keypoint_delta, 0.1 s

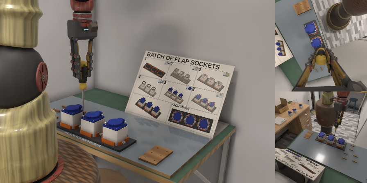R -179 305 1118, 0 100 0, -80 0 -60, 31. Camera 559, 1 31 95, 100 -5 0

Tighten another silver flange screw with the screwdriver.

R501502501500500474498500524
